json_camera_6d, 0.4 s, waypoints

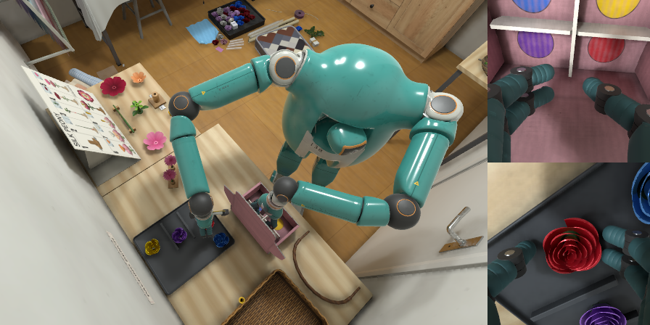R -140 221 1026, -6 42 91, 14 90 -41, 60, tips 0 -39 146, 12 38 147, -12 38 147. L 58 198 975, -26 52 81, 64 73 -26, 26, tips 0 22 146, 12 -21 147, -12 -21 147. Base. Camera 1050, 7 -43 -90
{"right": {"position": [-0.140, 0.221, 1.026], "rotation": [0.988, -0.104, 0.115, 0.142, 0.901, -0.409], "gripper": 0.060, "thumb": [0.000, -0.039, 0.146], "index": [0.012, 0.038, 0.147], "middle": [-0.012, 0.038, 0.147]}, "left": {"position": [0.058, 0.198, 0.975], "rotation": [0.726, -0.447, 0.522, 0.635, 0.727, -0.261], "gripper": 0.026, "thumb": [0.000, 0.022, 0.146], "index": [0.012, -0.021, 0.147], "middle": [-0.012, -0.021, 0.147]}, "base": [0.000, 0.000, 0.000]}

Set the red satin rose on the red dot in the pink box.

{"right": {"position": [-0.140, 0.221, 1.026], "rotation": [0.988, -0.101, 0.114, 0.140, 0.901, -0.411], "gripper": 0.048, "thumb": [0.000, -0.034, 0.146], "index": [0.012, 0.033, 0.147], "middle": [-0.012, 0.033, 0.147]}, "left": {"position": [0.058, 0.197, 0.975], "rotation": [0.727, -0.448, 0.521, 0.635, 0.728, -0.261], "gripper": 0.026, "thumb": [0.000, 0.021, 0.146], "index": [0.012, -0.020, 0.147], "middle": [-0.012, -0.020, 0.147]}, "base": [0.000, 0.000, 0.000]}
